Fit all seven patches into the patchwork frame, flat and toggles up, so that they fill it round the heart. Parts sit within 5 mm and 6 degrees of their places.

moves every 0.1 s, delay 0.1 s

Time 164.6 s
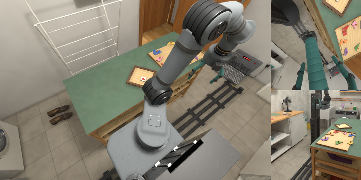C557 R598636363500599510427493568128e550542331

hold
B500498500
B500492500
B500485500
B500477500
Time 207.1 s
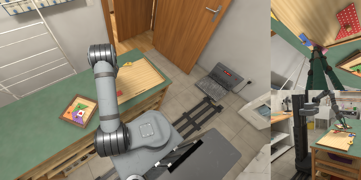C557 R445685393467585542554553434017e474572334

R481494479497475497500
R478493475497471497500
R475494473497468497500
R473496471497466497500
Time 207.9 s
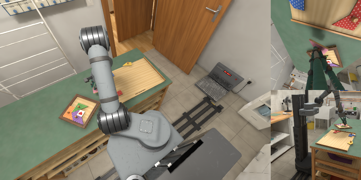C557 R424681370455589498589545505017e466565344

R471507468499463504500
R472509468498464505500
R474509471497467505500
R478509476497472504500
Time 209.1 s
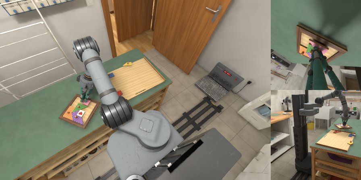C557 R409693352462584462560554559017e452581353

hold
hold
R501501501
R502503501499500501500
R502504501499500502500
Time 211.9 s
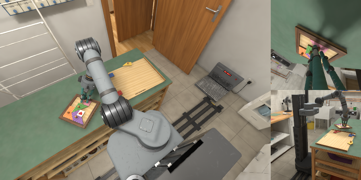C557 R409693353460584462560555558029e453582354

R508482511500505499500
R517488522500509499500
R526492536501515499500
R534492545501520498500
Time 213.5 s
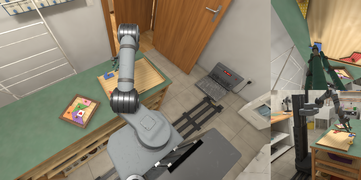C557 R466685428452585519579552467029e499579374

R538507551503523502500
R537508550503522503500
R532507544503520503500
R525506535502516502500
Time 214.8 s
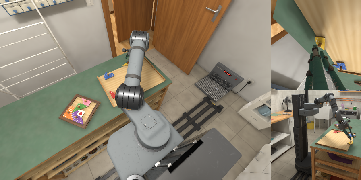C557 R486690455460582541556557441029e509591381

R500502501
R499504502500499501500
R498510502
R498516501
R498517500
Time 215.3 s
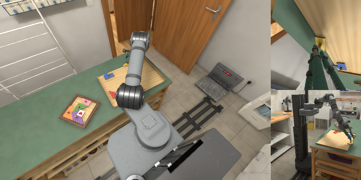C557 R485693456459582541557558441029e509595382

R499513500501500500484
R500508500
R500504500
hold
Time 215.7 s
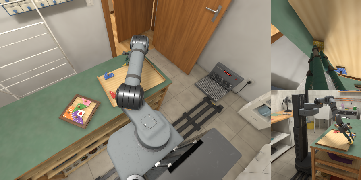C557 R485698456459581541556558441020e509598383

hold
hold
hold
R501499500500500500506
R500498500
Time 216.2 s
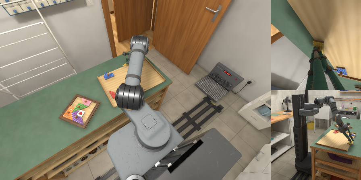C557 R485698456459581541556558442017e509598383

R500494500
R500487500
R500480500
R500476500
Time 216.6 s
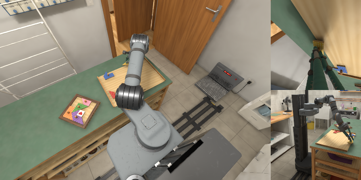C557 R485693456459581542556558442017e509594382

R500478500
R500484500
R500491500
hold
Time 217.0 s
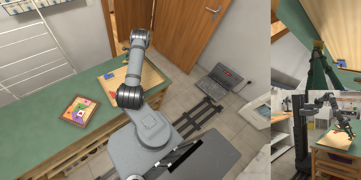C557 R485686456459581542557558442017e509588381

hold
R499500500
R497499496500499500500
R494499490500497500500
R487497476500494500500
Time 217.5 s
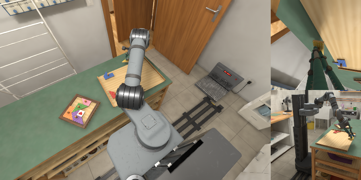C557 R484685454459581541557558442017e508587380

R480495462499491499500
R474494451499488499500
R470494445499486499500
R469495443499485499500
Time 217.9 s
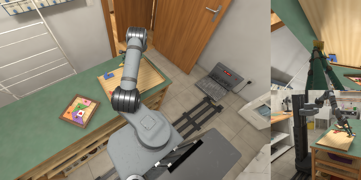C557 R475683438454582535565558451017e502579371

R469496443499485499500
R470497443498485500500
R469497442498485500500
R469498443499485500500
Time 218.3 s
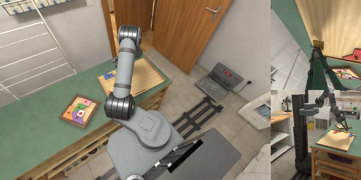C557 R462681413448582524575557466017e495572360

R469499442499485500500
R469500442499485500500
R469500443499485500500
R469501443499485500500
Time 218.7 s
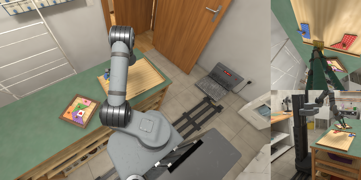C557 R449681389444582513580557482017e487568350

R469502443500485500500
R469503443500486500500
R469504442499486501500
R470504443499485501500
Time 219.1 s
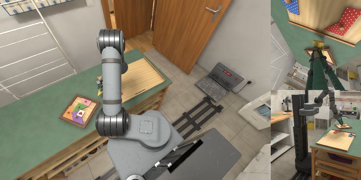C557 R436682364443582501582557500017e478567340

R470505444500485501500
R470506444500486501500
R470506444499486501500
R473506450499487501500
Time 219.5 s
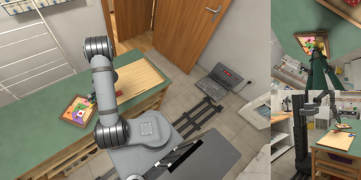C557 R423684340443581489579558517017e468568331

R477506458500490501500
R485506472500493501500
R493507486
R498512496
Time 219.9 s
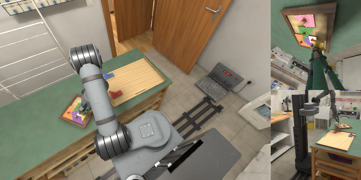C557 R415687324444581481576559528017e461571326

R500516500
R500513501500500500500
R500507500
R500503500
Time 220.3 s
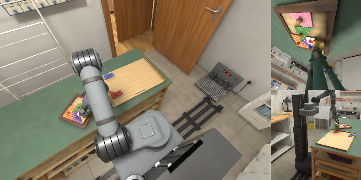C557 R414692324444580480575560527017e461576327

hold
hold
R500500500
R500502499501500499500
R500504499
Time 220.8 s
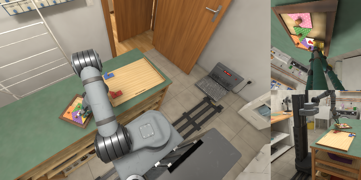C557 R414693323444581481576559528017e460576327

R500504499
R500503500501500500500
R500504500
R500505499
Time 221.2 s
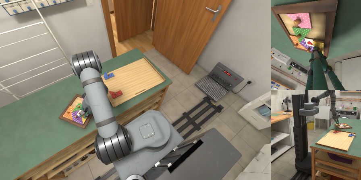C557 R414695323445581482576558529017e460578326

R500504499
R499503500
R500502500
R500502499
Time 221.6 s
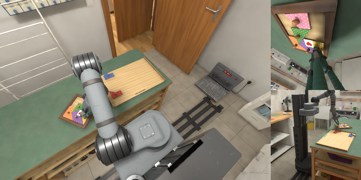C557 R414696323444581482576558529017e460579326

hold
hold
R500500500500500500512
hold
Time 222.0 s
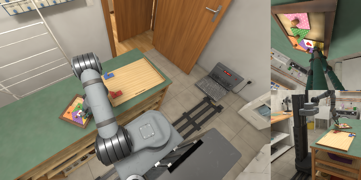C557 R414696323444581482576558528018e460579326

hold
hold
hold
R500495500
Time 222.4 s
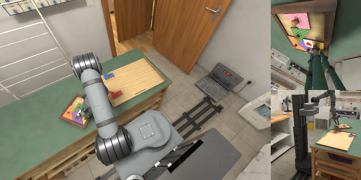C557 R414696323444581482576558528029e460579326

R500490500
R501484501
R504481504500501500500
R512484514500504499500
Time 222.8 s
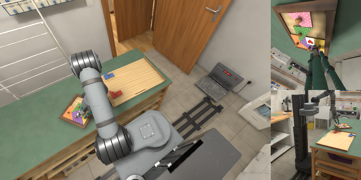C557 R415690324444581483576558528029e461573325

R523489524499506499500
R533491535499509499500
R541493542500510499500
R544495545500511498500
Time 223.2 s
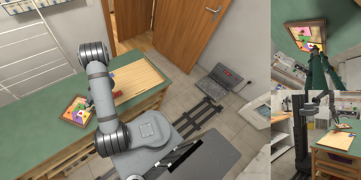C557 R428686337444582489580557518029e472569331

R544497545500512498500
R544500545500512498500
R544503545500512498500
R543507544499512498500
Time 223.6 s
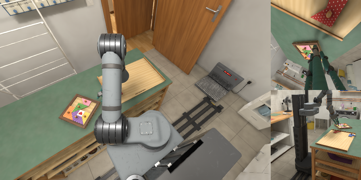C557 R447686357445584499583555503029e487568341

R541509541499511498500
R533508533500509498500
R522506523501506498500
R511505512501503499500
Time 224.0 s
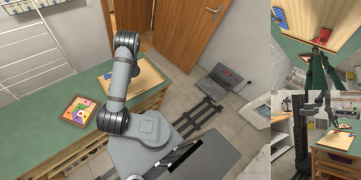C557 R461689371447585506584553492029e496571348

R504505504
R501505501
R500504500
hold
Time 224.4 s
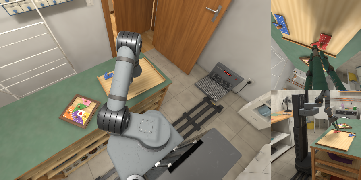C557 R462691372447585506584553491029e497573349

hold
hold
R500502499499500500500
R501505499
R501511500499500501500
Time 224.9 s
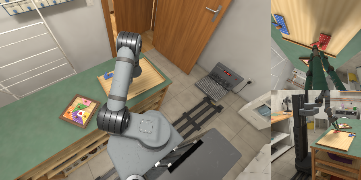C557 R462692372447585506584553491029e497574350

R501516500
R501515500499500500500
R500510499500500499484
R500505500
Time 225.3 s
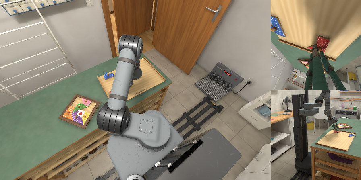C557 R463697372447585504584553490029e498579352

R500502500500500500500
hold
hold
hold
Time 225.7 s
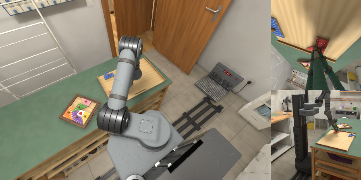C557 R463698372447585505584553491017e498580353

hold
R500499499500500500506
R500497500
R500491500
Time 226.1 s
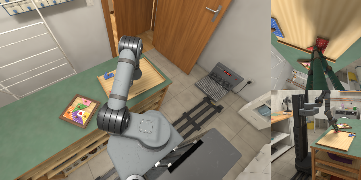C557 R463698372447585505584553491017e498579352

R500485500
R500478500
R500475500
R500480500
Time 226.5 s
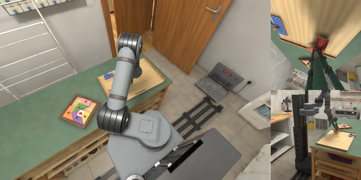C557 R463691372447585505584553491017e497571349

R500487500
hold
hold
R500500500
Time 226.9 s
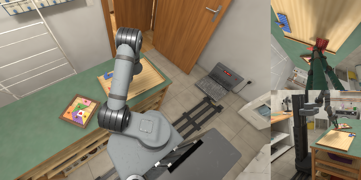C557 R463686372447585505584553491017e497569349

hold
R499499499
R496499497500498500500
R490498494500496500500
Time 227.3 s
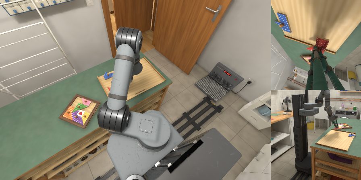C557 R462686371447585504584553491017e497568348

R477495484500490500500
R463493474500484500500
R453494466500480500500
R448497462500478500500
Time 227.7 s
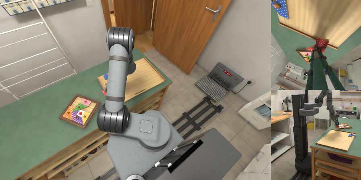C557 R448683361448585493584553510017e486566346

R446500462500477500500
R447503462500477501500
R451507465500479501500
R459508470500483501500
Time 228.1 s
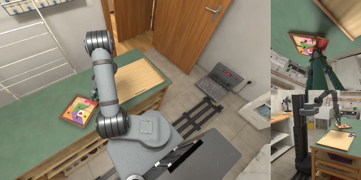C557 R426685345453585476577553537017e467568341

R473508480500489501500
R486508491500494501500
R496512498
R500516500
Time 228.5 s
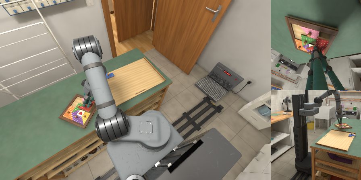C557 R418689340456585470571553546017e459573341

R500513501
R500508500
R501504500
hold
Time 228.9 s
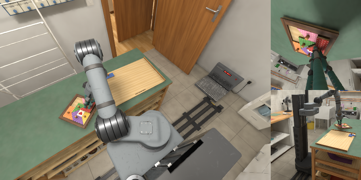C557 R418693340455585470571553545017e459576342

R500500500
hold
R500500500
R501501501
R501502502501500500500
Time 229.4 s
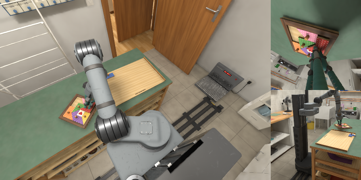C557 R418693340455585471571553545017e459577342

R500503501
R500504500
R500504500
R500505500
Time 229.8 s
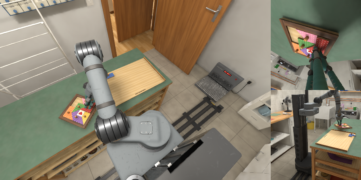C557 R418695340455585471571553546017e459578342

R500504500
R500503500
R500502500
R500502500
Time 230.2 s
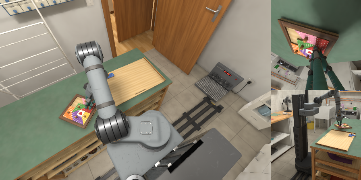C557 R418696340455585471571553546017e459579343

hold
hold
R500500500500500500513
hold
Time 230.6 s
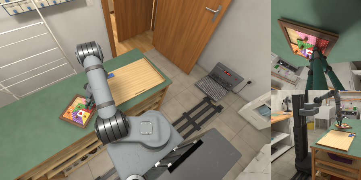C557 R418697340455585471571553546018e459579343

hold
hold
hold
R500495500
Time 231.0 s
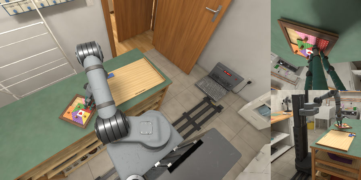C557 R418697340455585471571553546030e459579343

R500489500
R501483501
R502480506
R506483518499501500500
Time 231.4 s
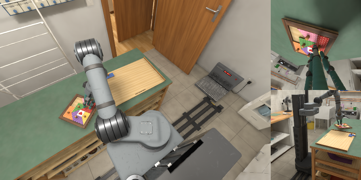C557 R419690341455585472571553546030e460574341

R509489533499502500500
R514492548499503501500
R517492557499503501500
R519493561499503501500
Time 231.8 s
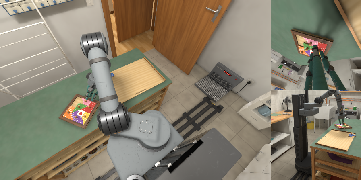C557 R424686360454584472573554542030e467573351

R519496561500504501500
R519499562500504501500
R519501561500504501500
R519503561500504501500
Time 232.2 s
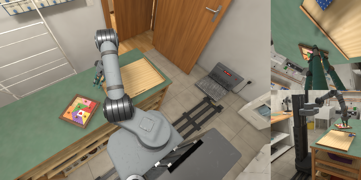C557 R433685386452584474575554538030e476580367

R518505560500504501500
R517507557500504501500
R515508552501503501500
R511507540501503502500
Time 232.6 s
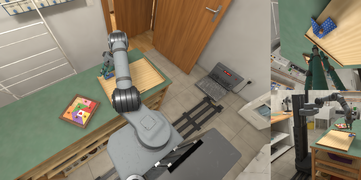C557 R440687411451583475576555534030e485594381

R507506528
R503505515
R500504506
R499504501501501500500
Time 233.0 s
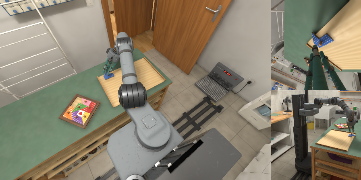C557 R442690418450583476576556533030e488602385

R499503500
R500502500
hold
hold
